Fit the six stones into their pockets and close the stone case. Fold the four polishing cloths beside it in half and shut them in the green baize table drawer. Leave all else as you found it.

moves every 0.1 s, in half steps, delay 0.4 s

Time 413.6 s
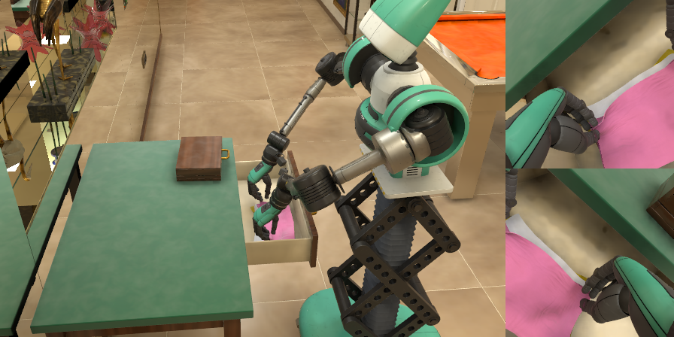C532 R509770635522597497404521480011t515534624i521559625m504560625r487559621l472561610e572668689 L513771584521597508598479500009t515466624i521442625m504442625r487442622l472440609e539675508

R523454500499500504500t500494500i500505500m500505500r500506500l500505500 L521454501499500504500t500506500i500494500m500494500r500494500l500494500
R524450501499500504500t500496500 L525448503499500504500
R523450503499500504500 L524450501499500504500
R517464503 L517464500500500503500t500501500
R507482501 L507482501
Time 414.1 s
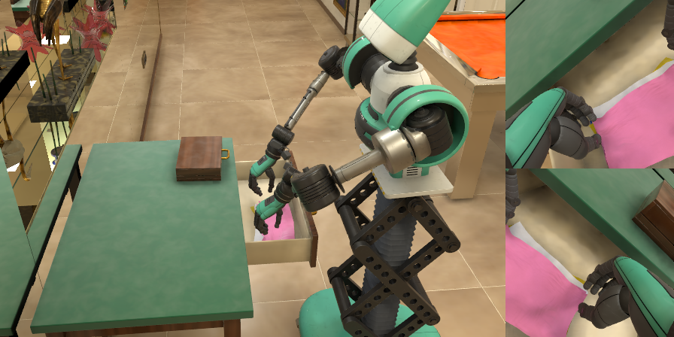C532 R511763635518598497403517480024t515528624i521566625m504566625r487567621l472569610e574663691 L515764584517598508599483500022t515472624i521435625m504434625r487434622l472432609e539674505

hold
hold
hold
hold
R501492499500502506500 L499492499t500501500i500499500m500499500r500499500l500499500
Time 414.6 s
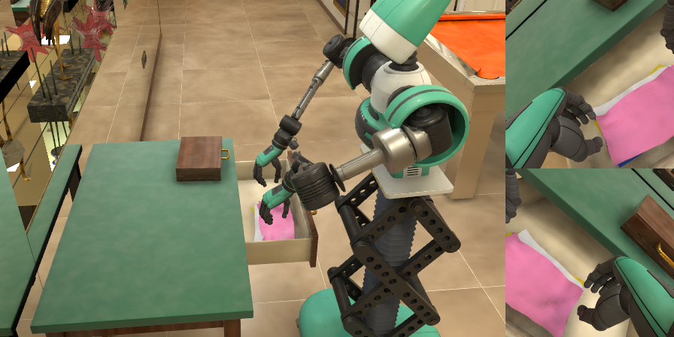C532 R515754636515599496403514480029t515525624i521569625m504569625r487570621l472571610e578654695 L519755585514599507599486501029t515475624i521431626m504431625r487431622l472429609e538670503

R503484497499502510500m500501500l500501500 L497484497500500503500t500502500i500498500m500497500r500497500l500498500
R504474496499502516500 L496472496l500498500e491482494
R506468494499504521500 L497464494500500506500t500502500i500498500l500498500e491478492
R511464491497504525500 L496458493499500507500t500504500i500497500m500497500r500497500l500497500e493476490
R517466491497504528500 L496456493499500507500t500502500m500498500r500498500e494478489
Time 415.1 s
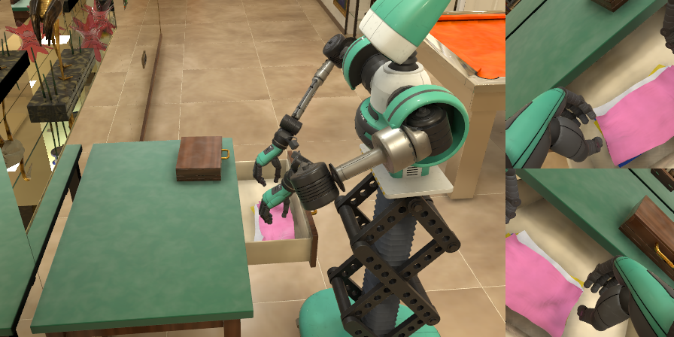C532 R515753636513599496403512481029t515525624i521569625m504569625r487570621l472571610e578654695 L519754585514599507599486500030t515476624i521431626m504431625r487430622l472428609e537670502

R527478490497504531500 L494456489499498507500t500505500i499495500m500495500r500495500l501495500e494478486
R534488489497504531500 L493462482499498507500t500502500i499498500m500498500r500498500l501498500e496480482
R538492487496504530500 L490466473499496507500t500507500i500494500m500494500r501494500l500493500
R538494487497504528500 L490470468496496507500t500502500i500498500m500499500r501498500l500498500
R541496487499504530500 L488472463494496509500t500507500i500494500m500494500r500494500l500494500
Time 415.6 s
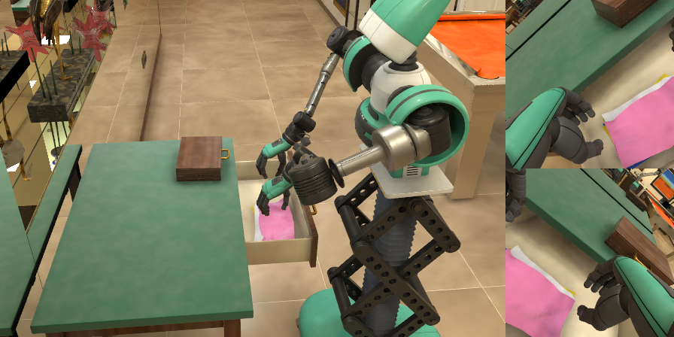C532 R518745634489599494402488484029t515525624i521569625m504569625r487570621l472572610e581646697 L517743583508599507600492501039t515480624i521426626m504426625r487425622l472423609e535664499

R544498487499504530500 L488476460494496509500t501502500i500498500m500499500r500499500l500499500
R557500488499504530500 L486476458494494509500t501507500i500494500m500493500r500494500l500494500
R566502490499504530500 L486476455494494509500t500502500i500498500m500498500r500498500l500499500e504476470
R575506493499504527500 L487476456496494507500t500507500i500494500m500493500r500493500l500494499e506476472
R581508495499504524500t500499500i500501500 L488476455496494507500t500502500i500498500m500498500r500498500l500499500e507478470
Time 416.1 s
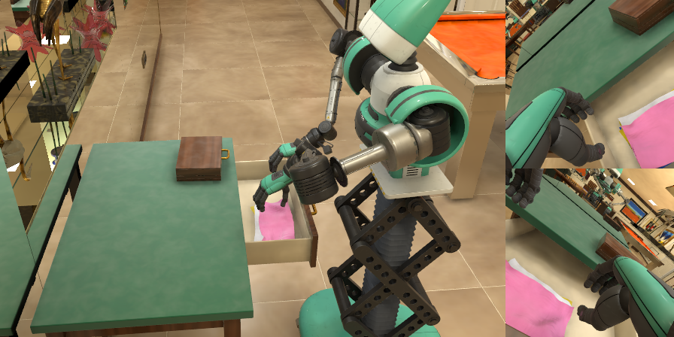C532 R526743631466594493407465488029t515525624i521569625m504569625r487570621l472572610e583648697 L515736575501600504600499504052t514486624i521420626m504420625r488419622l472417610e535660494

R582514497500504520500 L491480455497494506500t500507500i500493500m500493500r500493500l501496499e510484467
R579518500500502514500 L493484453497494506500t500503500i500497500m500498500r500497500l500498499e513484465
R574526502499502510500 L495486451499494504500t500507500i500492500m500493500r500493500l500493497
R571534505500500506500 L494486449499494504500t500503500i500497500m500497500r500497500l500496499
R558548504500500503500e515544482 L495488448499496504500t500508500i500493500m500492500r500493500l500495498
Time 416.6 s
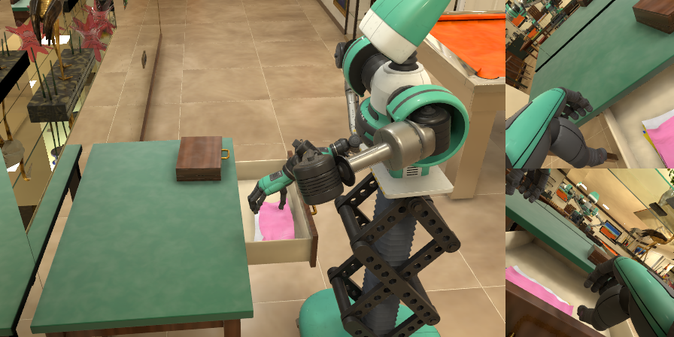C532 R545744629443582494419443492030t515524624i521569625m504569625r487570621l472572610e588661695 L511729563493600500599507510065t515493625i521413626m504413625r488413622l472411609e537654484

R541560504 L495486448499496504500t500504500i500497500m500496500r500497500l500499500
R520570503 L494486446499494504500t500508500i500492500m500492500r500492500l500494497
R507574501 L494488449499494504500t500503500i500497500m500496500r500496500l500496498e524484462
R496564499 L496490456500496503500t500507499i500493499m500492500r500492500l500493496e522484469
R489548497 L497492466500496503500t500503499i500497499m500496500r500496499l499495497
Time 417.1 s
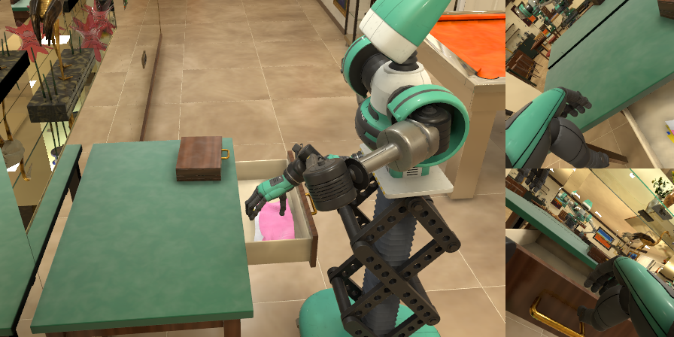C532 R560753629438578493422438493031t515524624i521570625m504569625r487570621l472572610e593669692 L509726551490599499598510514082t515502625i521405626m504405625r488405622l472405607e542651476

R487530499 L497492477t500505499i500493498m500495500r500495499l499494497
R492520500 L500496486
L499498493l499496498
hold
L500500500
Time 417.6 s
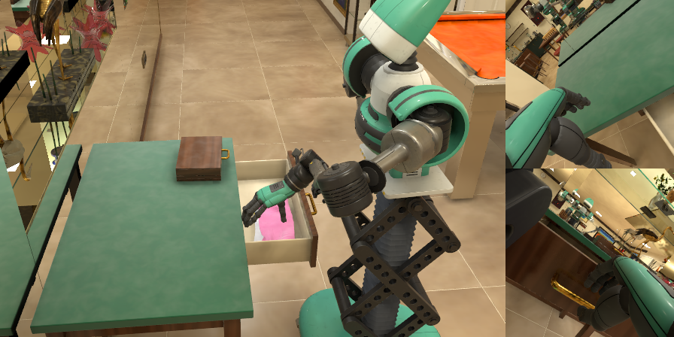C532 R560769629438578493422438493031t515524624i521570625m504569625r487570621l472572610e595681685 L508723539486599498597514518096t515510624i521397625m504396626r487395621l473400604e549647466

R500500500
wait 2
R493506499
R487514499501500499500
R483518497t501505500i500498500m500499500
R483518497t500502500m500498500r500498500l500498500
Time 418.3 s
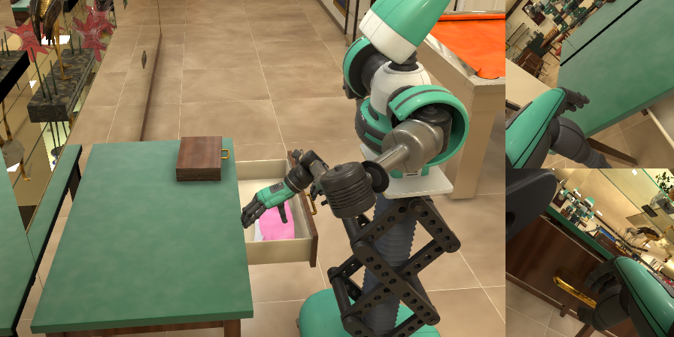C532 R560770629439579494422438493031t515524624i521570625m504569625r487570621l472572610e595682684 L508723538486599498597514518096t515512623i521395624m504394626r487394621l472396602e549647465

R484518499t501505499i500498500m500499500
R489514500t501513497i500493499m500496499r500498500
R494508500t500501500i500499500m500499500
Rt500506499i500496499m500498500
Rt499493502i500503501m500501501
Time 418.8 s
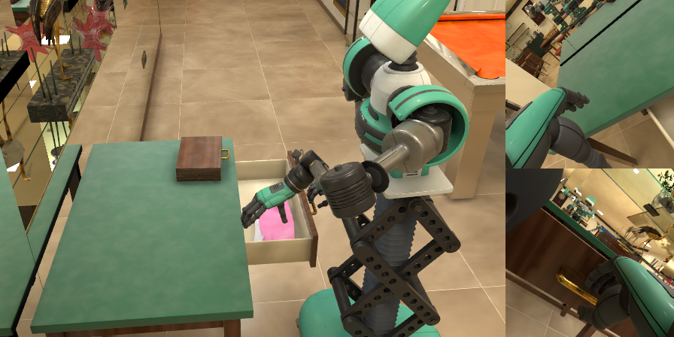C532 R556774629439579494421439492026t515527624i521568625m504568625r487569621l472571610e594684682 L508723538487599498597514518096t515512623i521395624m504394626r487394621l472396602e549647465

Rt500498501i500499500m500498500r500498500l500497500
Rt500500501i500497500m500496500r500496500l500495500
Rt500503500i500495500m500495500r500496500l500494500
Rt500504500m500496500r500496500l500494500
Rt500503500i500501500m500495500r500501500l500494500
Rt500503500i500502500m500500499r500501500l500494500
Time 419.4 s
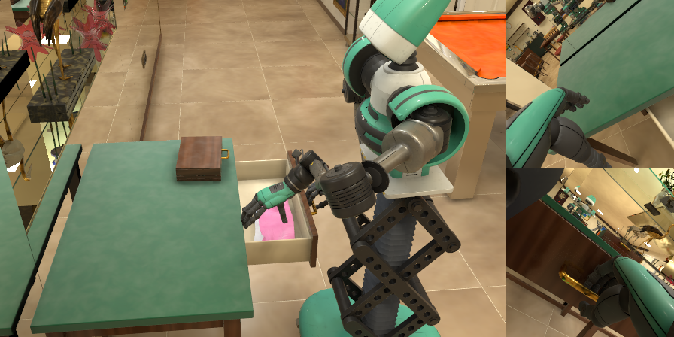C532 R555776629439579494421439492021t515530624i521565625m504566625r487567621l472569610e594685682 L508723538487599498597514518096t515512623i521395624m504394626r487394621l472396602e549647465

Rt500503500m500501500l500494500
Rt500503500l500498499
Rt500503500
Rt500504500
hold
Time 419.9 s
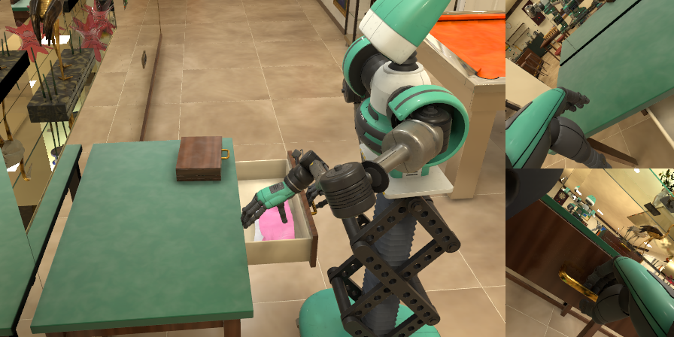C532 R555775629439579494421439492012t515535624i521563625m504562626r487565621l472560610e594685682 L508723538487599498597514518096t515512623i521395624m504394626r487394621l472396602e549647465

Rt500503500
Rt500501500i500499500m500499500l501500500
Rt501512495i500493498m500495498r500499500
Rt503524488i499486495m500492496r500497499l500499500
Rt504531482i499482493m501489495r500495499
Rm501490496l500498499
Rt504529484l500497499
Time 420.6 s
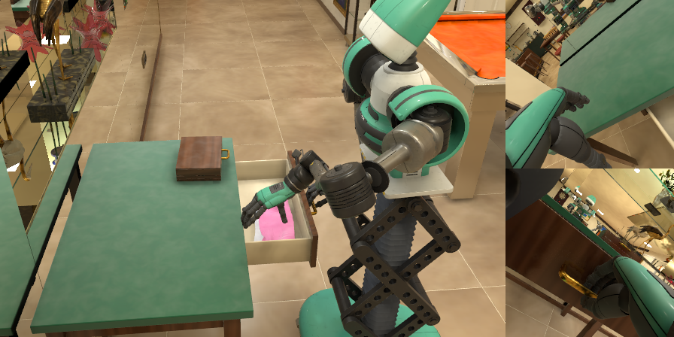C532 R555775629439579494421439492007t516541624i521563625m504563626r487565621l473559609e594685682 L508723538487599498597514518096t515512623i521395624m504394626r487394621l472396602e549647465

Ri499485494r501496499
Rr501495499
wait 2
R500496500497502503500
R496494499
R487494499497502503500
R477494497497500503500
R463494497497500506500i500488495m500495497r500496499l501498500
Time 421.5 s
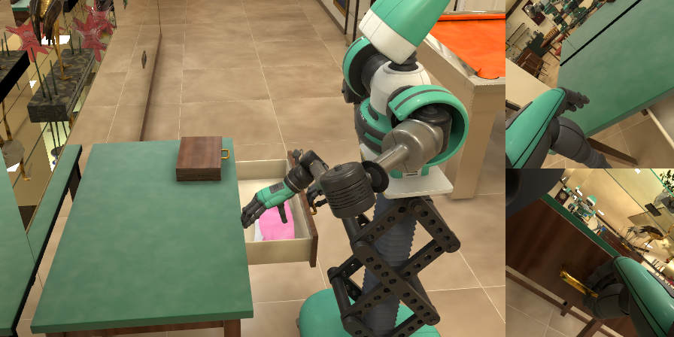C532 R555776629439579494421439491001t516544623i521560624m504560625r488563622l472560609e594685682 L508723538487599498597514518096t515512623i521395624m504394626r487394621l472396602e549647465

R450494496497502508500t504531483i500491497m500497499
R439492493497502508500i500492497m500498499r500498499l500499500
R436492493497502508500r500498500
R436492493497500508500
R436490493497500508500r500499500
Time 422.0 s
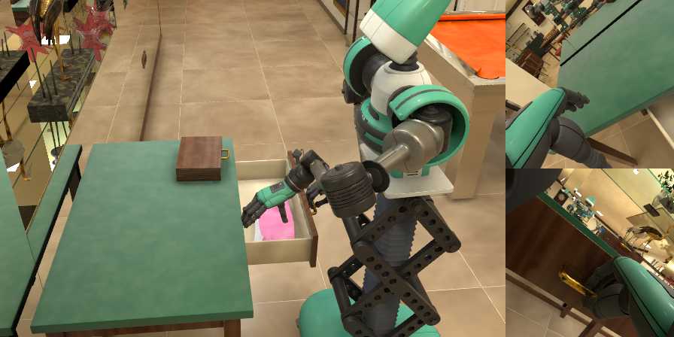C532 R552776629437578494423437492000t516543623i521553622m505554622r488558621l473559609e594686681 L509723538486599498597514518096t515512623i521395624m504394626r487394621l472396602e549647465

R436490493499500510500t504530483r500498500
R435490495499502510500
R436490493499502510500
R436490493499502510500r500498500
R436490493499500510500
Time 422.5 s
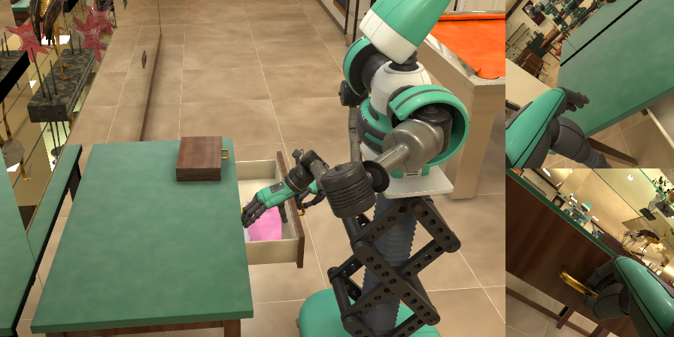C532 R541776628433574493426433493000t515543623i521553622m505553622r488556620l472559609e591688679 L508723538486599498597514518096t515512623i521395624m504394626r487394621l472396602e549647465

R436490493497500508500r500499500
R435490495497502508500r500502501
R433488493499502510500r500503501
R435488495499502510500
R436488493499502510500r500501500e472508486
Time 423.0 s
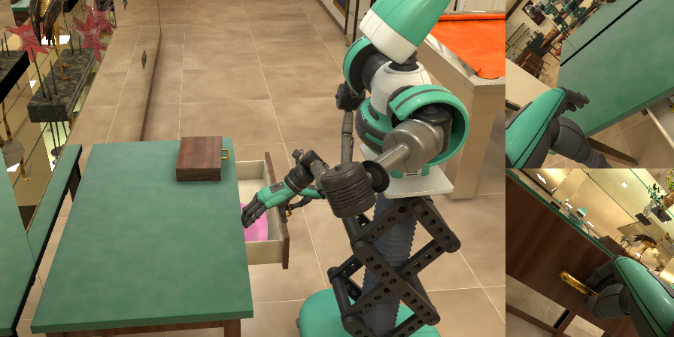C532 R528777626428569493431428493000t515544623i521552622m505553621r488554620l472559609e588691676 L508723538486599498597514518096t515512623i521395624m504394626r487394621l472396602e549647465

R436488493499500510500t505530484i499491496m500498500r500496498
R435488495499500510500
R436488493499502510500r500497499
R436488493500502508500
R438488495499502507500
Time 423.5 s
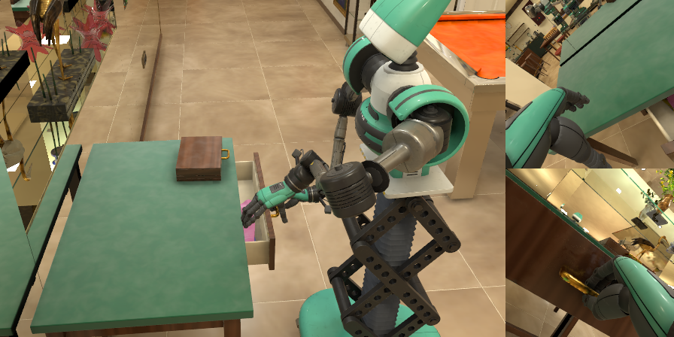C532 R516777625423564492436423494000t515545622i521553622m505553622r488556621l473558609e583694672 L508723538486599498597514518096t515512623i521395624m504394626r487394621l472396602e549647465

R438488495499500507500
R443490495499500507500r500499500
R449490495
R458488497
R463488497
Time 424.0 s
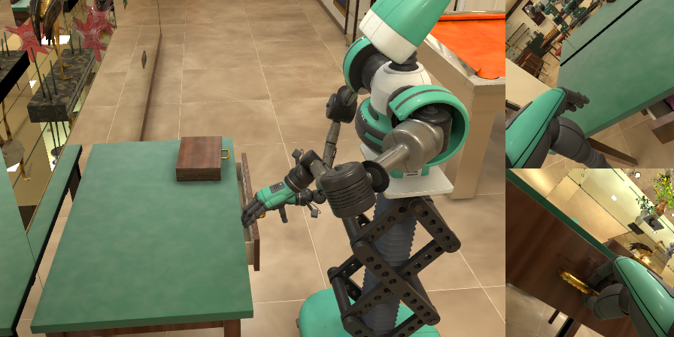C532 R502776624419558491443418495000t514545622i521553622m504552622r488552620l473558609e578698666 L508723538486599498597514518096t515512623i521395624m504394626r487394621l472396602e549647465

R469488497r500501501
R475488497
hold
Rr500501500
R500500500500500500500r500501500
